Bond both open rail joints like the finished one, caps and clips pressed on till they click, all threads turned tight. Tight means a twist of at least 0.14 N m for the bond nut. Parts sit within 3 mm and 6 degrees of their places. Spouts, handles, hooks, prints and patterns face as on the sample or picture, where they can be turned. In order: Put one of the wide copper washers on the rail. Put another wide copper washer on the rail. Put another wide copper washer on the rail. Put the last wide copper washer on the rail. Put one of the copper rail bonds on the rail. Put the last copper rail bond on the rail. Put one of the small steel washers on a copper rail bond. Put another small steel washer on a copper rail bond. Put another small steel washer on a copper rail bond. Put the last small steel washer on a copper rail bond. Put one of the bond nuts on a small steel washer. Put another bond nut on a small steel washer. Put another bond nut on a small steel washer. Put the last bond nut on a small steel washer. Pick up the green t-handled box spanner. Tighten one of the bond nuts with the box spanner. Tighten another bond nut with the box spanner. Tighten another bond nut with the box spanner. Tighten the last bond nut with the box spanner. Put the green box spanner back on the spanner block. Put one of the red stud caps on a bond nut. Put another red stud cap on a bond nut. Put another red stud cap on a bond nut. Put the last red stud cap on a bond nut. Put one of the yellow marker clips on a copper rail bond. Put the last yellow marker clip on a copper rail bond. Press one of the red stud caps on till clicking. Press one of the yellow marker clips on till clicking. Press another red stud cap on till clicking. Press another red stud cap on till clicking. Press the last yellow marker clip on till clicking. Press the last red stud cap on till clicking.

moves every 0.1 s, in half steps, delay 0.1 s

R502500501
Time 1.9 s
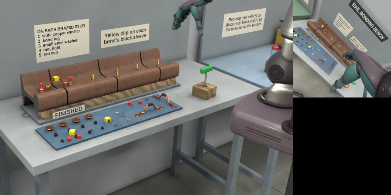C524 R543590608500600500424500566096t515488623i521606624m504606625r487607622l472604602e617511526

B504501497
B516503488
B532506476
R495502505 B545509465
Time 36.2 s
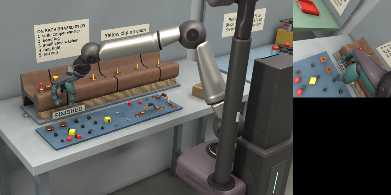C524 R430660583501600500408501539039t515520624i524573626m506574625r490540566l478539559e544586576

R499540489
hold
hold
hold
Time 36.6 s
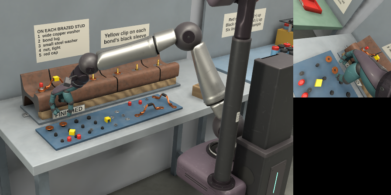C524 R429667581501600500408501539039t515520624i524573626m506574625r490540566l478539559e540588576

R502498501
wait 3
R504498501
hold
hold
R502498501
hold
hold
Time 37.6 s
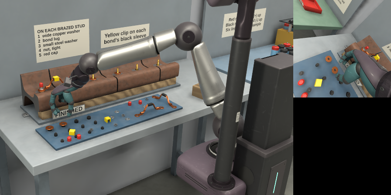C524 R429667581501600500408501539039t515520624i524573626m506574625r490540566l478539559e540588576

R502514501
R502530499
R504546499
R504548499501500502500
R504542499
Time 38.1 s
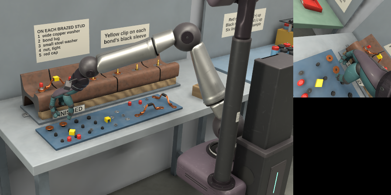C524 R429671581501600500408501539039t515520624i524573626m506574625r490540566l478539559e539589576

R502532499
R502520499
hold
hold
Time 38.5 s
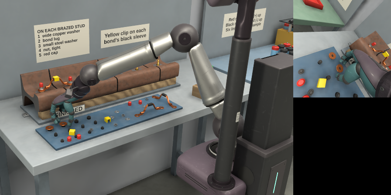C524 R429677581500600500408500539039t515520624i524573626m506574625r490540566l478539559e537589575

hold
Rt500505500i500494500m500495501
Rm500490501
Rt500505500i500493499m500496500
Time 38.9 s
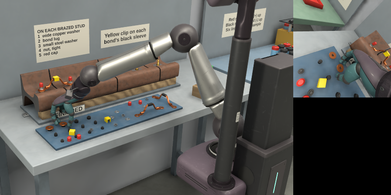C524 R429678581500600500408500539034t515522624i524570626m506572625r490540566l478539559e537590575

Rt500504500i500495500m500495500
Rt500504500i500497500
Rt500501500i500499500m500499500
Rt501503499i499498499m500499499r500500499l501500499
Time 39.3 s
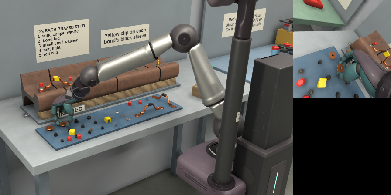C524 R429678581500600500408500539025t515526625i524566626m506566626r490540566l478539559e537590575

Rr500500497l501500498
Rt501506499i500496499m500497499l501500497
Rt500505499r500500497
Rl500501498
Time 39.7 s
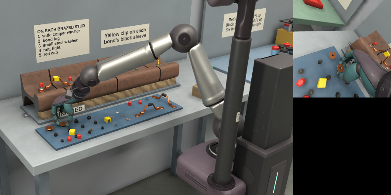C524 R429678581500600500408500539024t515526624i524565625m506565625r490540563l479539557e537590575

Rr500501498
hold
hold
R502490501
R502480501
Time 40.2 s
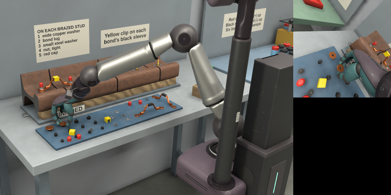C524 R429678581500600500408500539023t515526624i524564625m506565625r490541561l478540555e537590575

R505458504
R510440509t500506499r500500499l500500499
R520418526
R533406547
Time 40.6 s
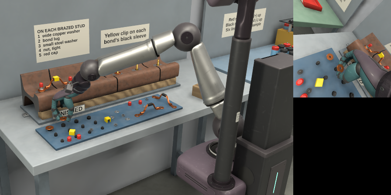C524 R430671582499600500408499539023t515526624i524564625m506565625r490541561l478540555e539588575

R545406569t501506499
R555412584r500501499
R563426594i499497499
R567436602m500497499
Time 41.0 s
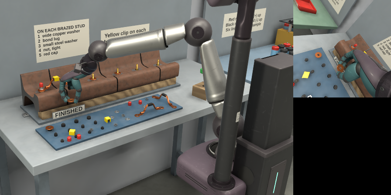C524 R437656593499600500408499539023t515527624i524565625m506565625r490542560l478540554e549584578

R568446604
R570454607
R571460609e549494524
R573464612
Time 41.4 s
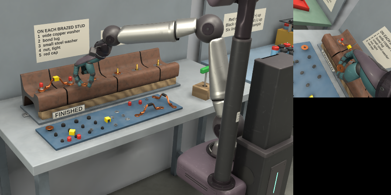C524 R448648611499600500408499539023t515527624i524565625m506565625r490542560l478540554e559582580

R573468612
R574472612
R574476612
R574480614
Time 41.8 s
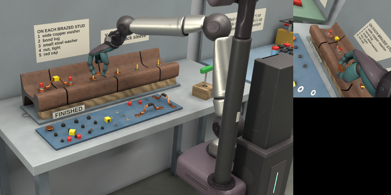C524 R460643629499600500408499539023t515527624i524565625m506565625r490542560l478540554e566581584

R574484614
R574486614
R574490614
R574492614
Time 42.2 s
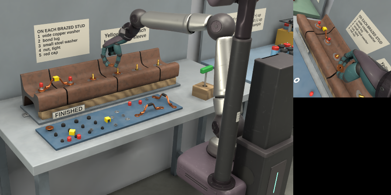C524 R472640648499600500408499539023t515527624i524565625m506565625r490542560l478540554e571582589

R576498615
R576502615
R576508615
R573512612
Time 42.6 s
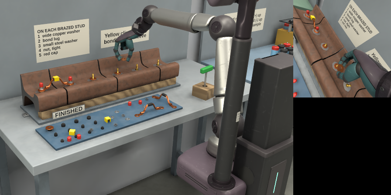C524 R484640668499600500408499539023t515527624i524565625m506565625r490542560l478540554e574586597

R568522606
R563532594
R546542567501498498500e515536550
R527544539
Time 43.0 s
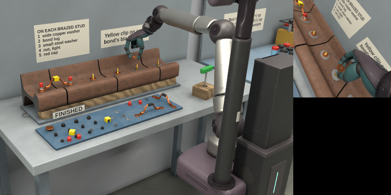C524 R495644685500600500408500539023t515527624i524565625m506565625r490542560l478540554e576592607

R510532515
hold
hold
hold
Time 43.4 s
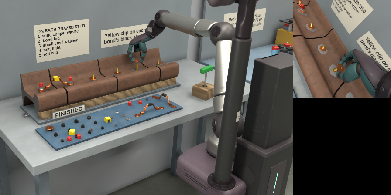C524 R497649689500600500407500538023t515527624i524565625m506565625r490542560l478540554e578595611

hold
hold
hold
R501500496
hold
hold
R501498498
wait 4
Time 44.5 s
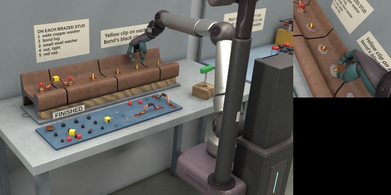C524 R497649688500600500407500538023t515527624i524565625m506565625r490542560l478540554e578595611

hold
R503508497499500502500
R503516497499502502500
R503524497
R503526497
R501528498
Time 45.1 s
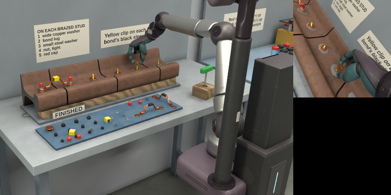C524 R497652688500600500408500539023t515527624i524565625m506565625r490542560l478540554e579595611

R501526498
R501524498
R502518499
R502512499
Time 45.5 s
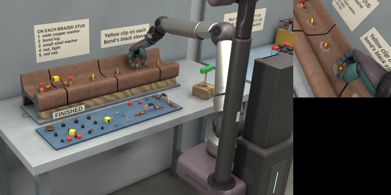C524 R497656688500600500408500539023t515527624i524565625m506565625r490542560l478540554e579595612

hold
hold
hold
hold
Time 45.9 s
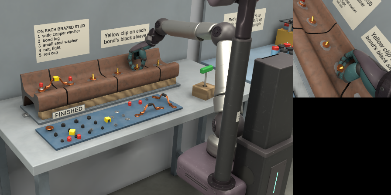C524 R497658688500600500408500539023t515527624i524565625m506565625r490542560l478540554e579595612

Rt500503500i500498500m500499500
Rt501500500i500499500m500499500
Rt500498500i500502500m500502500
Rt500496500i500504500m500504500
Rt500493500i500509500m500509500r500499502l500500501
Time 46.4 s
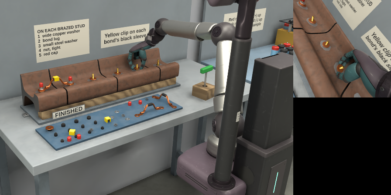C524 R497658688500600500408500539026t515525625i524566625m506566625r490542560l478540554e579595612

Rt500495500i500507500m500507500r500498503l501499502
Rr500499505l501499504
hold
Rr500500502
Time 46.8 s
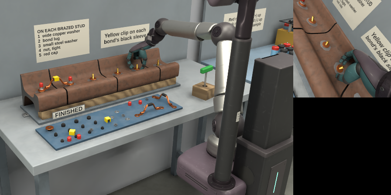C524 R497658688500600500408500539039t515519625i524573625m506574625r490540564l479539557e579595612

Rr500500502l500500502
Rl500500501
Rt500501500
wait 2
R501478498
R499458496
R490442483
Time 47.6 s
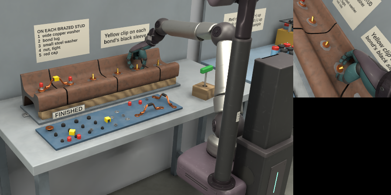C524 R497658688500600500408500539039t515520625i524573625m506574625r490540566l479539559e579595612

R477440462
R456450434
R440460409
R430472393
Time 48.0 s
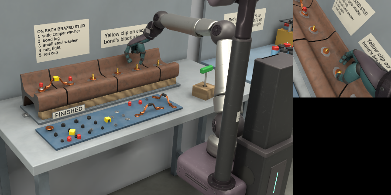C524 R494648683499600500408499539039t515520625i524573625m506574625r490540566l479539559e578592608

R424480385
R425486383
R423490383
R425494383
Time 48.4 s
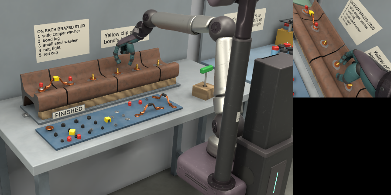C524 R481644665500600500408500539039t515520625i524573625m506574625r490540566l479539559e574586598

R425496383
R425498383
R423498383
R422500385
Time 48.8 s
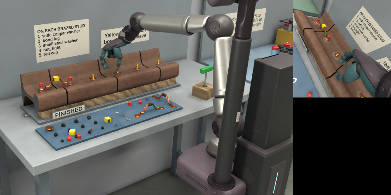C524 R469644646500600500408500539039t515520625i524573625m506574625r490540566l479539559e569583590

R424502385
R425504383
R425508383
R425510383
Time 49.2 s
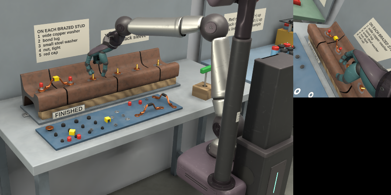C524 R455644627500600500408500539039t515520625i524573625m506574625r490540566l479539559e563582585

R424512385
R424514385
R424516385e442516486
R426522386
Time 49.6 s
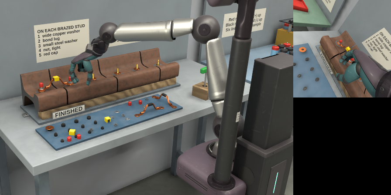C524 R442647607500600500408500539039t515520625i524573625m506574625r490540566l479539559e555583581

R428526386
R427532388
R429540391
R434554401
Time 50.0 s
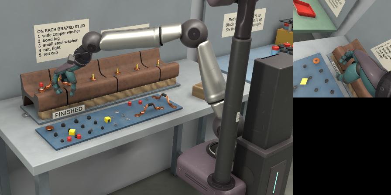C524 R429651589500600500408500539039t515520625i524573625m506574625r490540566l479539559e544587578

R445566414
R462568442
R480560467
R495538488
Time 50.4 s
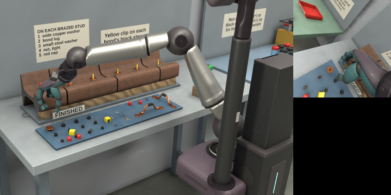C524 R419661574500600500408500539039t515520625i524573625m506574625r490540566l479539559e533592573

hold
R502504499
hold
hold
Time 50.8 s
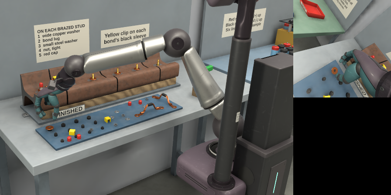C524 R418666572500600500408500539039t515520625i524573625m506574625r490540566l479539559e531593572

hold
hold
R504498501
hold
hold
R504498501
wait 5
R504514499
R504530499
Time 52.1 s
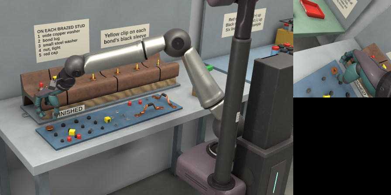C524 R418666572500600500408500539039t515520625i524573625m506574625r490540566l479539559e531593572

R504548499
R504552499
R502546499
R503536497
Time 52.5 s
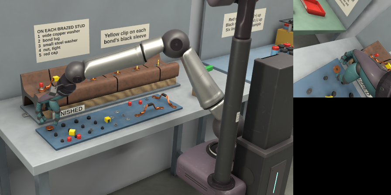C524 R418673572500600500408500539039t515520625i524573625m506574625r490540566l479539559e530594572

R502520499
hold
hold
hold
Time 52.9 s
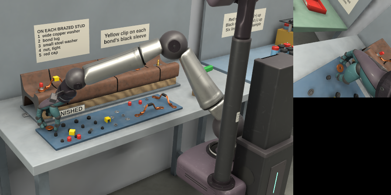C524 R418678572500600500408500539039t515520625i524573625m506574625r490540566l479539559e528595572

Rt500506500i500495500m500495500
hold
Rt500505500i500495500m500495500
R502500501t500505500i500495500m500495500
Rt500501500i499499500m500499500
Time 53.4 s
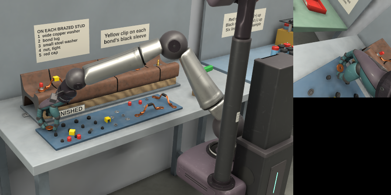C524 R418678572500600500408500539028t515525625i524569625m506569625r490540566l479539559e528595572

Rt500506498i499497499m500497499r500500498l500500499
Rt500504498i499499499m500499499r500500497l500500497
Rt500505499i500498500m500498500
Ri500498500r500500497
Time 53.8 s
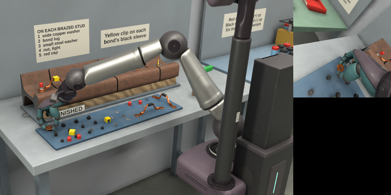C524 R418678572500600500408500539024t515528624i523567625m506567625r490540564l478539558e528595572

Rt500504500m500498500l501501498
Rr500501498
hold
hold
R502488499
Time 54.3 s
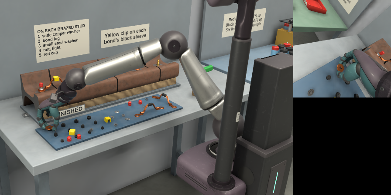C524 R418678572500600500408500539024t515527624i524567625m506566625r490541561l479540555e528595572

R504476501
R509452507500504500500
R516432517500510500500
R531414538500516500500
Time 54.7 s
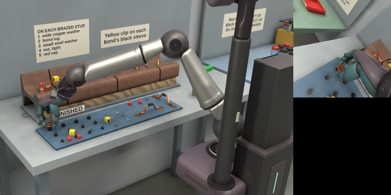C524 R419674573500600500408500540024t515528624i524567625m506566625r490541561l479540555e529594572

R548408559500520500500e553468511
R563414578501522498500
R574426591501522498500
R579436597500522500500
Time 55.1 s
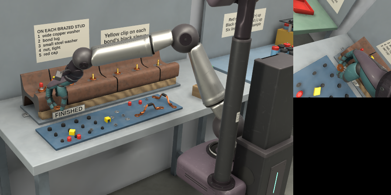C524 R426659583500600500413500550024t515528624i524567625m506566625r490541561l479540555e538589573

R582446602500522500500
R583452604500522500500
R584460607500522500500
R586464607500524500500
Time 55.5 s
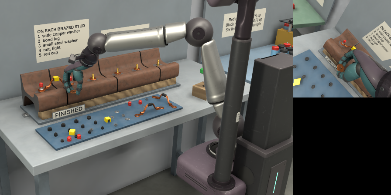C524 R440651600500600500420500560024t515528624i524567625m506566625r490541561l479540555e549583574

R586468609500524500500
R588470610501524498500
R586472609501522498500
R588474610500522500500
